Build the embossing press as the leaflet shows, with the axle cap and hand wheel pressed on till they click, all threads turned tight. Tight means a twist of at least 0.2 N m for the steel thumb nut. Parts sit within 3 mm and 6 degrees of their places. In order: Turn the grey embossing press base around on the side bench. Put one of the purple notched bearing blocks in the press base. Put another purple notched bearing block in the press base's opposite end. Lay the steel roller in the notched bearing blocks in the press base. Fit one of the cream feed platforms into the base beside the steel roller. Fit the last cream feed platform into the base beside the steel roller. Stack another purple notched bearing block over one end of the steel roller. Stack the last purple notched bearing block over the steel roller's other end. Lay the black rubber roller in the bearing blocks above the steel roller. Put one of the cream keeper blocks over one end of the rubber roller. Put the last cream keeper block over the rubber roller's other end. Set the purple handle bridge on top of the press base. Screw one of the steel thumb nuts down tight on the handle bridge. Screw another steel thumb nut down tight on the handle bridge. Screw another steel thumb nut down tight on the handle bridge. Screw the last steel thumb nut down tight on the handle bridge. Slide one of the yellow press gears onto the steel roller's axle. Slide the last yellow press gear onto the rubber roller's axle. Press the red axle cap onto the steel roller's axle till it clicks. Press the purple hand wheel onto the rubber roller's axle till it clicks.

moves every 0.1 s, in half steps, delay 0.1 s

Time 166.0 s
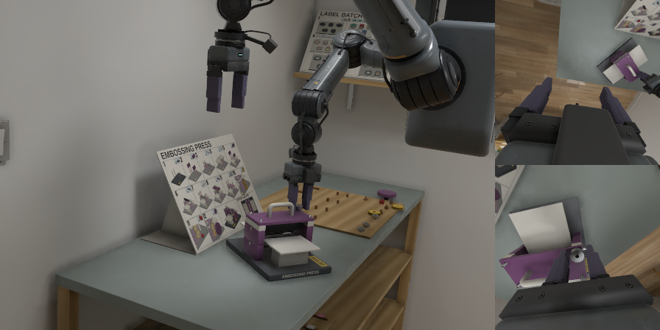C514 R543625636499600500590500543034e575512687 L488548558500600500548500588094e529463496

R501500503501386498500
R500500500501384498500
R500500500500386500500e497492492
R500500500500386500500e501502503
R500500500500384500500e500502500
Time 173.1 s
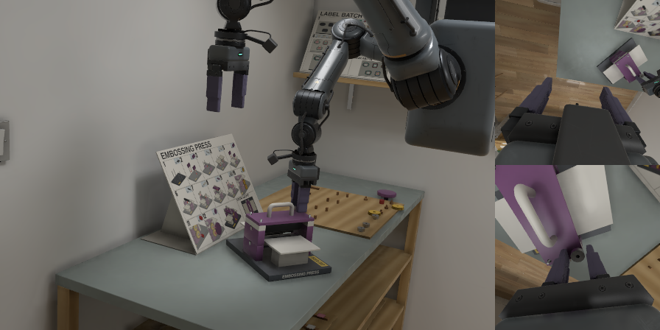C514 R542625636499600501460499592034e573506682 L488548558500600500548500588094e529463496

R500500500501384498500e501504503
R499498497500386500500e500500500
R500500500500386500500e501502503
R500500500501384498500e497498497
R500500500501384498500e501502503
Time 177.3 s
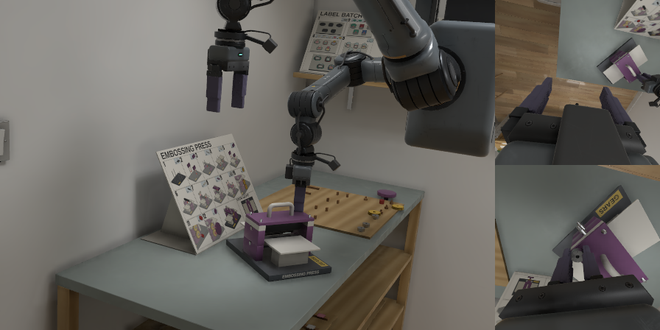C514 R542626636500600500487500401022e579528692 L488548558500600500548500588094e529463496

hold
R501500498500492500500
R501500498500450500500
R500500500500408500500e494476495
R499498502503390499500
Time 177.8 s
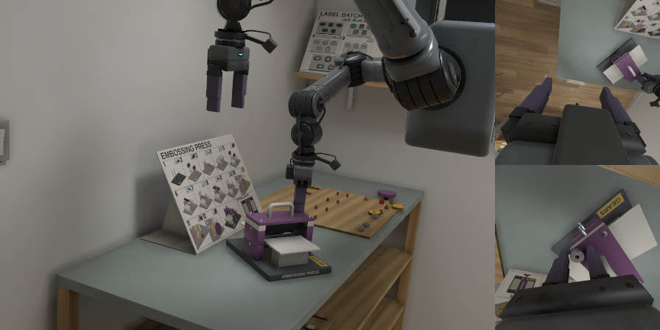C514 R543626636499600500504500400034e579528693 L488548558500600500548500588094e529463496

R497498501503384499500
R501500498501384498500e490472493
R501500498500386500500
R500500500500384500500e494468493
R499500502501384498500
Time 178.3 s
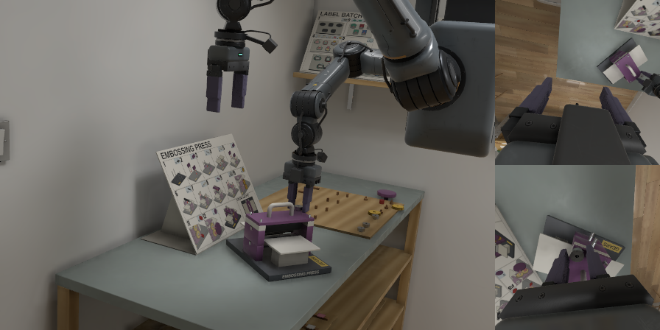C514 R542626636499600501585501448034e577521690 L488548558500600500548500588094e529463496

R499500502501386498500
R500500500501386498500e489470484
R500498500500384500500
R500500500500384500500
R502500501500386500500
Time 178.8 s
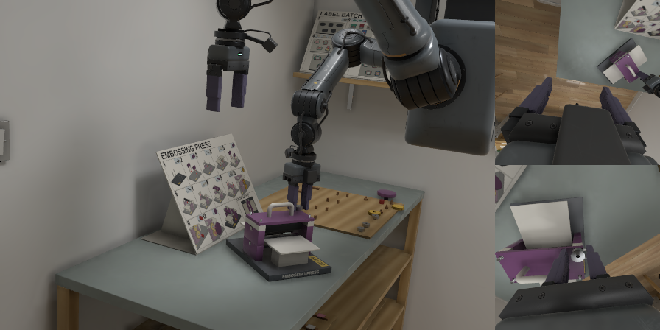C514 R542625636499600500579500562034e575512686 L488548558500600500548500588094e529463496

R500500500500386500500e497486492
R498500499501384498500
R500500500501384498500
R500498500500386500500e498480490
R500500500500386500500e498494495
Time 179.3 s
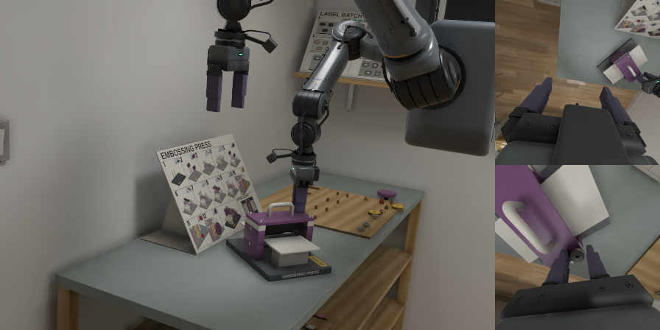C514 R542625636500600501481499598034e573507683 L488548558500600500548500588094e529463496

R500500500500384500500e501504503
R500500500500384500500e500500500
R502500501501386498500e500500500
R500498500501386498500e499498497
R499500502500386500500e504504506
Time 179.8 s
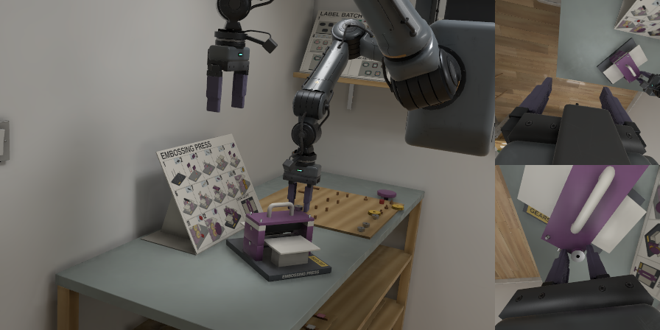C514 R543625636500600500404500528034e573506682 L488548558500600500548500588094e529463496

R500500500500384500500
R500500500501384498500
R498500499500392500466
R500500500500434500500
R502500501500478500500
